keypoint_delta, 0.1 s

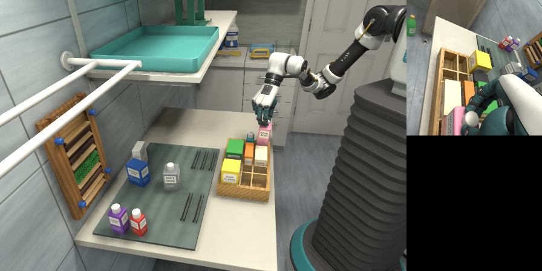R 230 520 913, 4 100 -1, -63 2 -78, 16, tips 16 29 124, 23 60 125, 6 60 125, -10 43 56, -22 42 51. Base. Camera 696, -1 54 84, 100 2 0

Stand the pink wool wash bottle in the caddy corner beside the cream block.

R501509501490500488508500511t501516495i498490496m500493497r500500500l500500500 B500500500
